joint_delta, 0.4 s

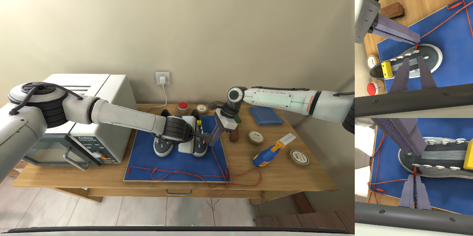R joints 83 35 -108 77 113 -70 -55, 460 -167 73, -27 25 -93, 96 1 -27, 4. L joints 82 14 -108 104 -133 52 6, 455 -97 115, 38 -41 -83, -88 11 -46, 22. Torso joints 364. Base. Head 0 49. Camera 148 0 611, 66 0 -75, 0 -100 0

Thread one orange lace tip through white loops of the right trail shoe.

R500500500500500500500496 B500500500 E500500
